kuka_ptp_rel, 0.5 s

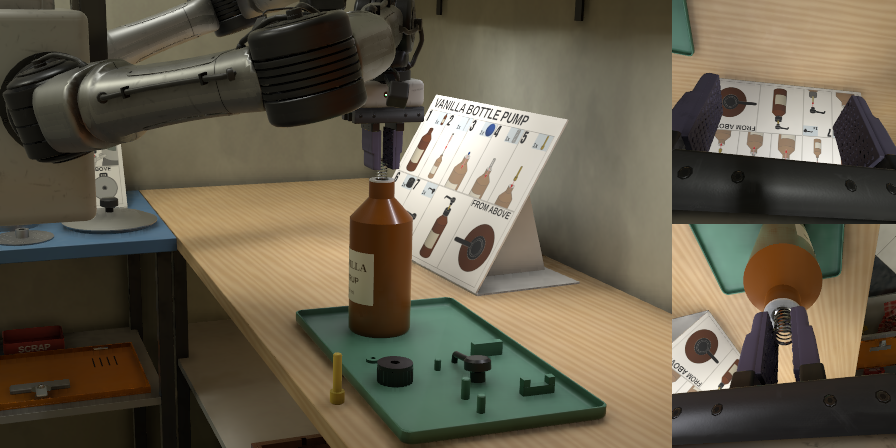R joints 108 57 -95 118 104 -95 -28, 444 -266 238, 0 0 -100, -100 2 0, 15. L joints 109 17 -86 99 110 -96 84, 449 -1 306, 0 0 -100, 0 100 0, 94. Torso joints 210. Base. Camera -35 -1460 443, 32 92 -22, 94 -33 1

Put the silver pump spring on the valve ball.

R: PTP_REL {A1 -1.07, A2 0.20, A3 -0.33, A4 0.50, A5 -1.09, A6 0.87, A7 0.16}
R: GRIP(9.8)
